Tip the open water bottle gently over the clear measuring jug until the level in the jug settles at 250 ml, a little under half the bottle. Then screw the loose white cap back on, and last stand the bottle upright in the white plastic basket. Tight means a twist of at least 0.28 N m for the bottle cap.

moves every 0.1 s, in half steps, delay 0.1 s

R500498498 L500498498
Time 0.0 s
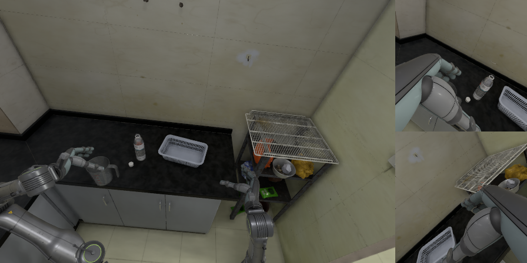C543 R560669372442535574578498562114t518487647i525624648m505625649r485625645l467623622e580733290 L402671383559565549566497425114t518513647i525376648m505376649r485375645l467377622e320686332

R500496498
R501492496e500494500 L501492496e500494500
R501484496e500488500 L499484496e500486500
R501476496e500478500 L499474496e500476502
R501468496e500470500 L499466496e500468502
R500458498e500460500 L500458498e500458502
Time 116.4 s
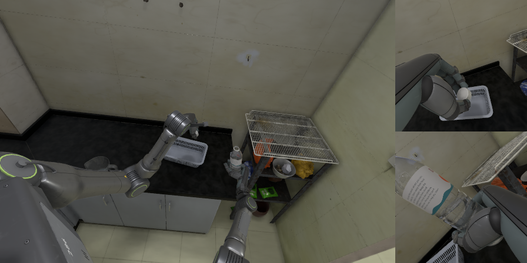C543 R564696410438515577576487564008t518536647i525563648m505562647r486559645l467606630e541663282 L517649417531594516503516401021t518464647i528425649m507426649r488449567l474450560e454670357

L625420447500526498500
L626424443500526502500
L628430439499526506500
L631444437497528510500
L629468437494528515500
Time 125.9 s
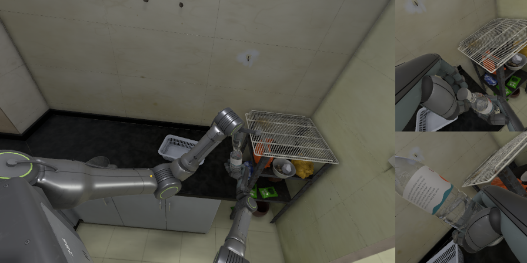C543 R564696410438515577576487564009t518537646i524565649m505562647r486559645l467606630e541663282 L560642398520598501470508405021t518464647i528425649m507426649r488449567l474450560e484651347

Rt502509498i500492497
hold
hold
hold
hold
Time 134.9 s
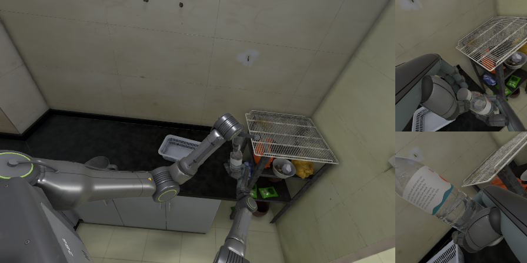C543 R564696410438515577576487564009t517536647i526563649m505562647r486559645l467606630e542663282 L562648399521598502466509406021t517464648i528426649m508426648r488449567l474450560e482654346

L498502498514566502500
Rt503511498 L496502500516582500500
L496502500518594500500t505470489
L496502500520600498500
L496502500520604498500
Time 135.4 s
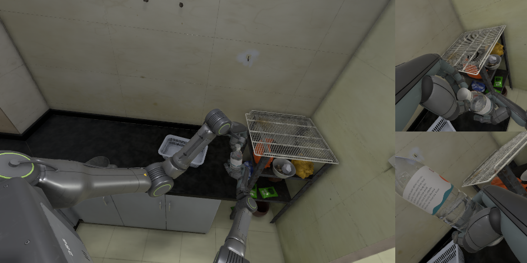C543 R564696410438515577576487564009t517536647i526563649m505562647r486559645l467606630e542663282 L562648399520598502425516436021t519465648i528425649m508426648r488449567l474450560e474657355

L496500500520604498500
L496500500520604498500
L496500500520604498500
L496500500520604498500
L496500500520604498500t502470489m499512495
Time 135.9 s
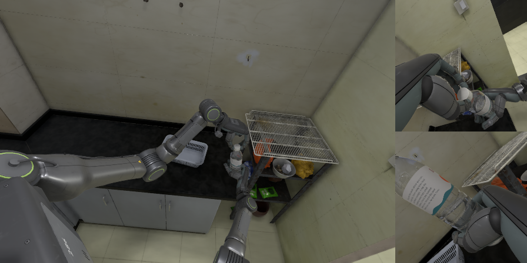C543 R564696410438515577576487564009t517536647i526563649m505562647r486559645l467606630e541663282 L562648399520598502402520500021t520465648i528425649m508426648r488449567l474450560e467651369

L496500500520604498500
L496500500520604498500
Rt504511498 L496500500520604500500
L498500498520606500500
L498498498520604500500
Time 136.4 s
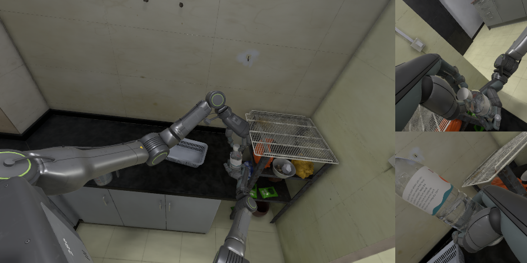C543 R564696410438515577576487564009t517536647i526563649m505562647r486559645l467606630e541663282 L562648399521598502420516558021t519464648i528425649m507426648r488449567l474450560e469639376

L498498498518598500500
L497498496516590500500
L497498496514574500500
L495498493512558499500t501470489
L495500495508538501500
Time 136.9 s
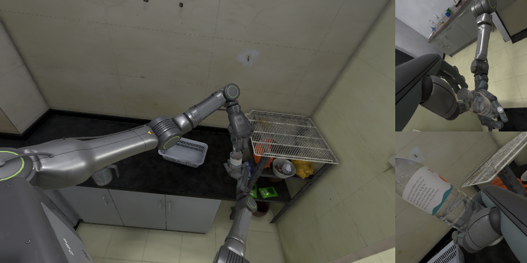C543 R564696410438515577576487564009t518536647i526563649m505562647r486559645l467606630e541663282 L562648400521598501471506595021t519464648i528425649m507426648r488449567l474450560e482613378

hold
L497500496502510500500
hold
hold
hold
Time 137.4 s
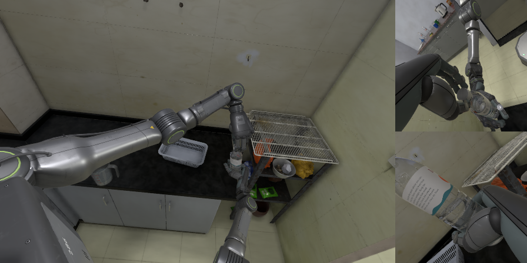C543 R564696410438515577576487564009t518536647i526563649m505562647r486559645l467606630e541663282 L562648400521598500480504598021t518464648i528425649m507426648r488449567l474450560e484608377

hold
Rt505511497 Lt502482494i498511496m500508497
Lt500497499i500502499m500501499
Lt500501500i500499500m500499500
hold
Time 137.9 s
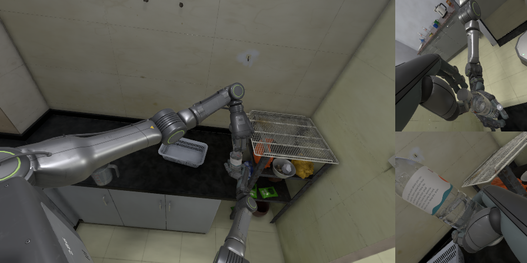C543 R564696410438515577576487564008t519537646i526563649m505562647r486559645l467606630e541663282 L562648400521598500480504598024t518466648i529425649m507425648r488449567l474450560e485608377

Lt501500500i500499500m500499500
Lt500500499i500499500m500499500
Lt500503500i500496500m500496500
Lt500508500i499491500m500491500r500503503l500501502
Lt500509500i500491500m500489500r500502508l501502506
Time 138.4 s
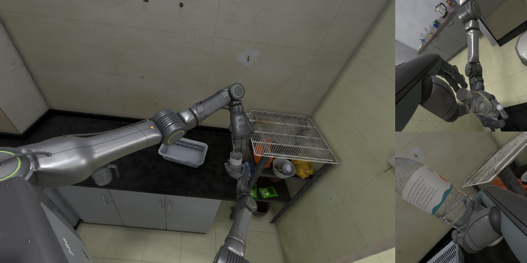C543 R564696410438515577576486564008t520537646i526563649m505562647r486559645l467606630e541663282 L562649400521598501480504598032t518470648i528420649m507420648r488450567l474451561e485608377

Rt502509498 Lt500505500i500495500m500494500r500500506l500502505
Lm500498500r500501504l501503505
Lm500501501r500500502l501502504
L497498496500494500500r500500502
L497498496498482500500r500500502
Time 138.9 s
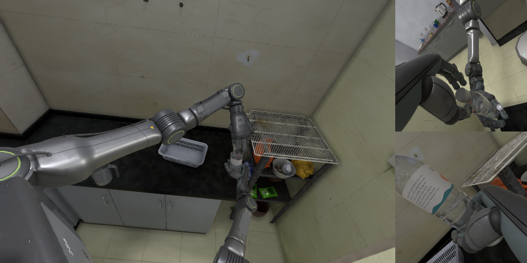C543 R564696410438515577576487564008t520536646i526563648m505562647r486559645l467606630e541663282 L562649400521598501480504598043t518475647i528415649m507414649r488452574l475454568e485608377

L496498498494466501500r500500502l500499502
L496498498488446501500r500500502
L496498498484432498500r500500502
L497498496482420498500
L497498496480408498500r500501501
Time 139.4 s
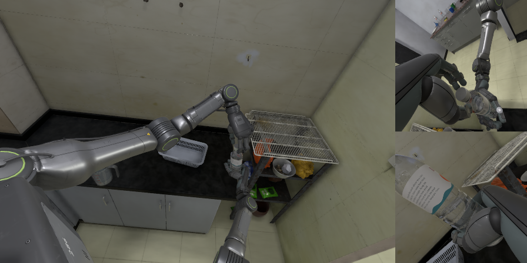C543 R564696410438515577576487564008t520536646i526563648m505562647r486559645l467606630e541663282 L562649400521598501448510585043t518475647i528415649m507414649r488451578l475454571e477624378

Rt501510498 L497498496478400497500r500501501
L497498496478392497500
L498498496476388497500
L498498496476384497500
L498498496474380497500
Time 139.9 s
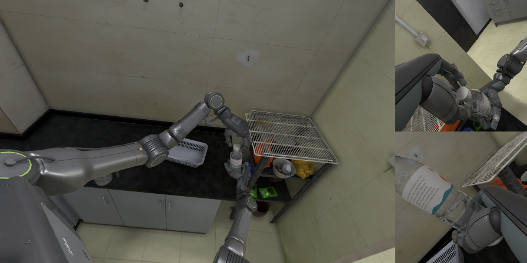C543 R564696410438515577576487564008t519537646i526563648m505562647r486559645l467606630e541663282 L561649400520598502407519530043t518475647i528415649m507414649r489452579l475454571e467645374

L501498494474378497500
L500498496474374499500
L500496496474372499500
L500496496476370499500
L498496496476370499500
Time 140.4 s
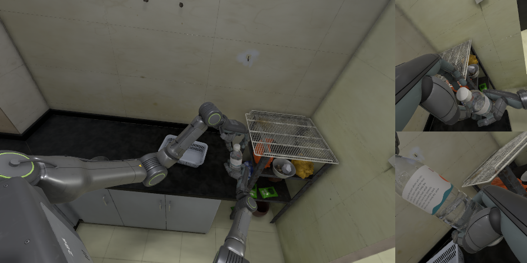C543 R564696410438515577576487564008t519537646i526563648m505562647r486559645l467606630e541663282 L562649399520598500412519457043t518475647i528415649m507414649r489452579l475454571e469655362

L498496496476368501500
L498496496476368501500
L498496496476372501500
L499498496478384501500
L499498496484406502500
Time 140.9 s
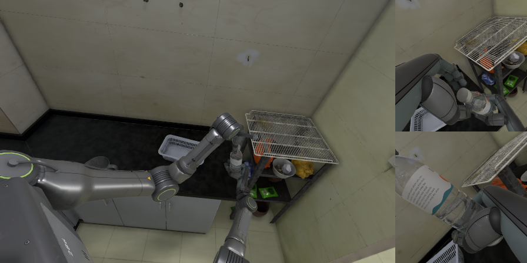C543 R564696410438515577576487564008t519537646i526563648m505562647r486559645l467606630e541663282 L561649400522598500475506403043t518475647i528415649m507414649r489452579l475454571e482654347

L499498496490434503500
L499498496494460503500
hold
hold
hold
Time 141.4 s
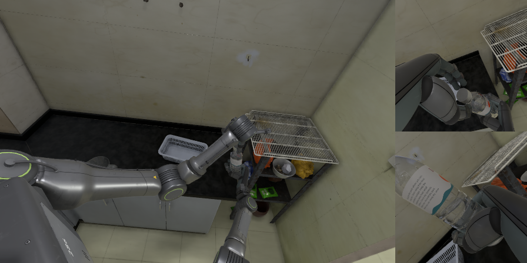C543 R564696410438515577576487564008t519537646i526563648m505562647r486559645l467606630e541663282 L562649399521598501512499401043t518475647i528415649m507414649r489452579l475454571e490646344

hold
hold
hold
hold
Lt500499501i500501501m500503500
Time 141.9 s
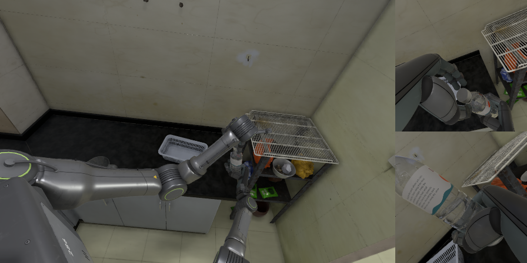C543 R564696410438515577576487564008t519537646i526563648m505562647r486559645l467606630e541663282 L562649399520598501512499401043t518475647i528415649m507414649r489452579l475454571e490646344

L496496498t500496501i500504501m500505500
Li500505500m500505500
Lt500494500i500507500m500505500
Lt500494500i500507500m500505500
Lt500494500i500506500m500505500
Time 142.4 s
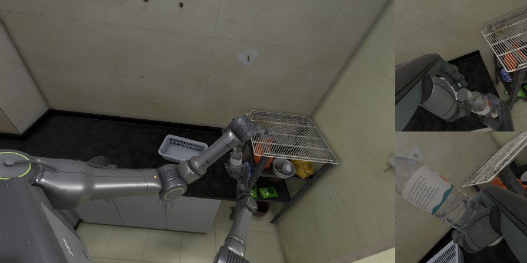C543 R564696410438515577576487564008t519537646i526563648m505562647r486559645l467606630e541663282 L561648399520598501512499401029t518469648i528422650m507422649r489452579l475454571e490646344

Lt500495500i500507500m500505500
Lt500499500i500502500m500505500
Lt500497499i500503499m500501499
Lt502482495i498509497m500506497r500500498l500500499
Lt504466488i497516494m500513494r500500496l501500497
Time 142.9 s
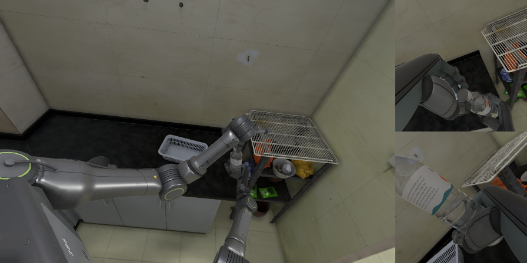C543 R564696410438515577576487564008t519537646i526563648m505562647r486559645l467606630e541663282 L561648399520598501512499401023t518467648i529426650m507425649r489452578l475454570e490646344

Rt502509499i499492497 Lt505457482i496521492m499518491
L498498498500502500500t505459482m499519491r500500496l501499497
L498498498502510500500i496522491r500500497l501499497
L498498498504522500500r500500497
L496498498510544501500r500500497l500499497
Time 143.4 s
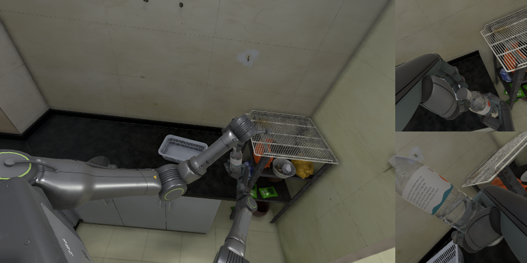C543 R564696410438515577576487564009t518535647i525562648m505562647r486559645l467606630e541663282 L562648399520598501509499400021t518464648i528425649m507426649r489452573l475453566e489647344

L496498500514566500500r500499497l500500497
L496498500518584500500
L496498500520596498500r499499497l500499497
L496498498522604499500
L496498498522608499500
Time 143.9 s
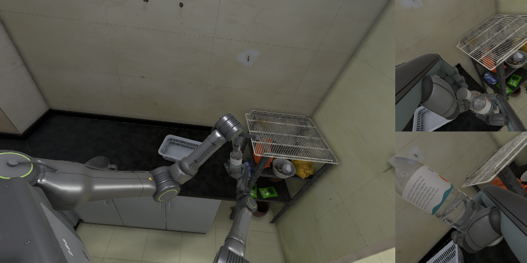C543 R564696410438515577576487564009t518535647i525562648m505562647r486559645l467606630e541663282 L562648399520598501458510410021t518464648i528425649m507426649r488451568l475451561e481655347

L496498498522608499500r500498499l500499499
L496498498522608499500
L496496498520608498500
Rt502511497 L496496498520610498500t504461483r499499499
L496496498520610498500
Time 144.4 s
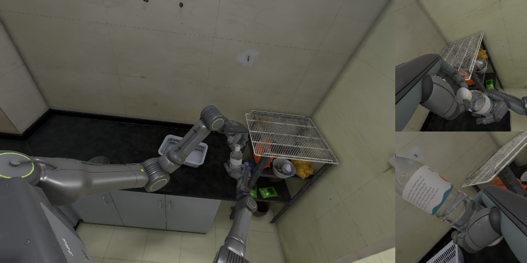C543 R564696410438515577576487564009t518535647i525562648m505562647r486559645l467606630e541663282 L562649399520598502410519461021t518464648i528425649m507426649r488450567l474450561e470656361

L496496500520610498500
L496496500520610498500
L496496500520608498500
L496496500520608498500
L498494498520608498500
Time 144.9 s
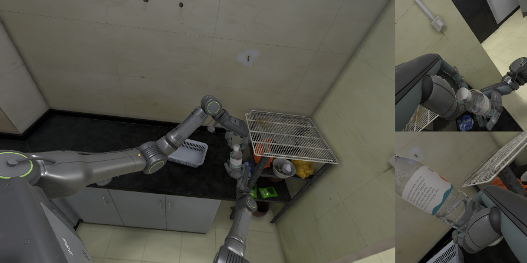C543 R564696410438515577576487564007t518537646i525562648m505562647r486559645l467606630e541663282 L561649399520598502407519533021t518464648i528425649m507426649r488449567l474450560e467645374

L498494498520608500500
L498494498520606500500
L498494498518600500500
L496494498518592500500
L497494496516582500500
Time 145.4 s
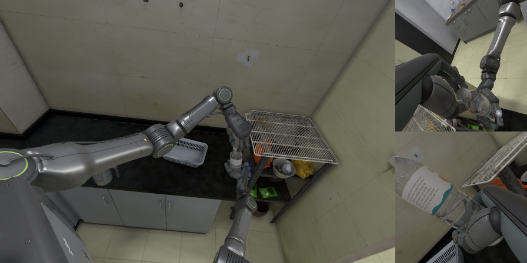C543 R564696410438515577576487564007t518537646i525562648m505562647r486559645l467606630e541663282 L562649400521598501449510586021t518464648i528425649m507426649r488449567l474450560e477624378

L497494494514566500500
L497494494510550499500
hold
hold
hold
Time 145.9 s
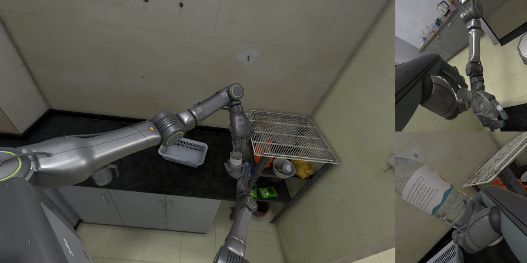C543 R564696410438516577576486564007t518537646i525562648m505562647r486559645l467606630e541664282 L562649399521598501479504598021t518464648i528425649m507426649r488449567l474450560e484609377

hold
hold
hold
hold
hold
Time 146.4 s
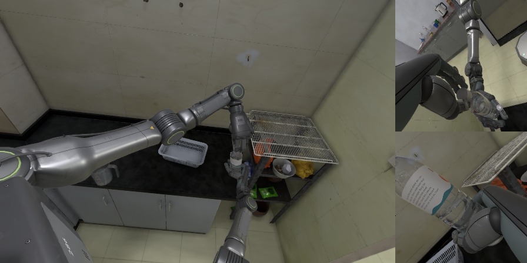C543 R564696410438516577576486564007t519537646i525562648m505562647r486559645l467606630e541664282 L562649399521598501479504598021t518464648i528425649m507426649r488449567l474450560e484609377

L495492493
hold
hold
hold
hold
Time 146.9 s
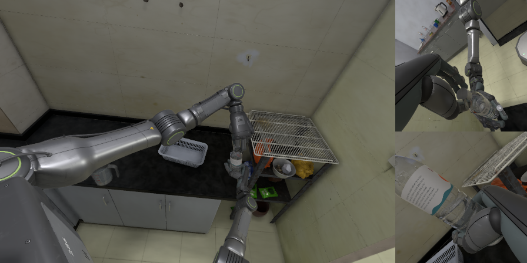C543 R564696410438516577576486563007t519537646i525562648m505562647r486559645l467606630e541664282 L562648399521598501479504598021t518464648i528425649m507426649r488449567l474450560e484609377

Lt502470489i498517494m499514494
Lt500489497i500506498m500505498
Lt500501500i500499500m501500500
Lm501499500
Lt501500500i499499500
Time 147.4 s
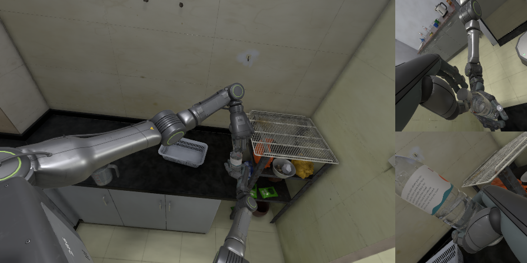C543 R564696410438516577576486563007t519537646i525562648m505562647r486559645l467606630e541664282 L562648399521598501479504598025t517467648i528424650m508424649r488449567l474450560e484609377

Lt500500499i499499500m499499500
Lt500501499i499497499m499498499
Lt500505499i500494499m500493499r500501502l500502502
Lt501509500i500491500m500490500r500501504l500501504
Lt500507500i501493500r501504506l501503505
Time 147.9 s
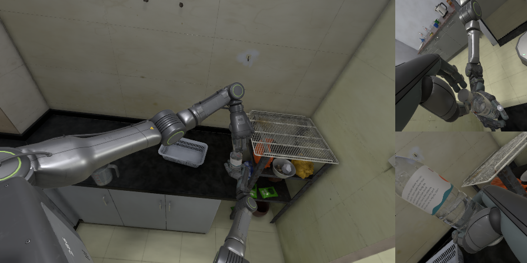C543 R564696410438515577576487564007t518537646i525562648m505562647r486559645l467606630e541663282 L562648399521598501479504598036t518471647i527418649m507418649r488450569l474452562e484609377

Li501497500m500497500r500502507l501501506
Lt500500501r500500505
L497500496500498500500r500499504l500500504
L497500496498488500500t500499500r500500503
L497500496494472499500
